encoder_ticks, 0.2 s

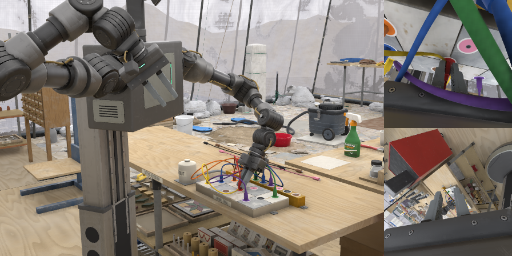R joints 146 85 -96 138 -79 35 34, 354 -364 501, 37 47 -80, -70 -42 -58, 24. L joints 48 60 -82 105 -62 8 7, 314 298 56, -29 -48 -83, 86 -51 -1, 13. Torso joints 911. Base. Camera 881 -1325 659, -42 88 -21, 90 43 -2
3707,3019,951,3617,1148,2451,2429,24,2600,2727,1111,3240,1341,2137,2126,13,911,0,0,2048

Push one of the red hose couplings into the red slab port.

3706,3011,951,3613,1151,2451,2434,24,2598,2727,1109,3252,1343,2111,2139,0,910,0,0,2048
